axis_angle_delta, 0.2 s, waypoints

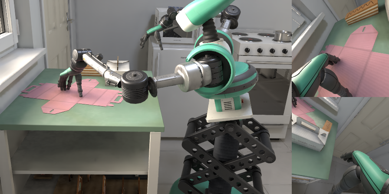R 438 -348 150, 0 0 -100, 100 0 0, 96, tips 15 -12 123, 21 106 124, 4 106 125, -13 107 122, -28 104 102. L 689 143 15, 1 0 -100, -85 53 -1, 96, tips 15 12 123, 21 -106 124, 4 -106 125, -13 -107 122, -28 -104 102. Base. Camera 57 1357 506, 22 -91 -36, -97 -24 4

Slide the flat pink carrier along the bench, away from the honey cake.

right position: 0.2 0.0 -0.1; rotation: 0.08 0.99 0.08 0.1
left position: -2.7 2.6 -0.6; rotation: 0.22 0.65 0.73 1.4; middle: 0.0 0.0 0.1
base: 0.0 0.0 0.0
